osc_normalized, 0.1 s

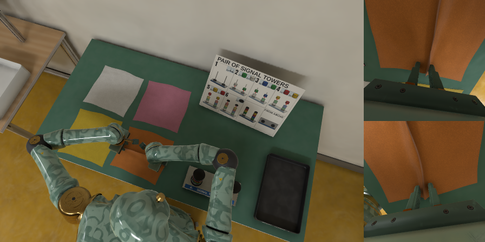R 368 66 833, 1 0 -100, 100 -9 1, 21. L 387 267 834, 0 0 -100, -100 8 0, 23. Base. Camera 193 -110 2005, 33 12 -94, 32 -95 0

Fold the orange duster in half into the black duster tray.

[0.000, 0.000, 0.000, 0.000, 0.000, 0.000, 0.63, 0.000, 0.000, 0.000, 0.000, 0.000, 0.000, 0.59, 0.000, 0.000, 0.000]
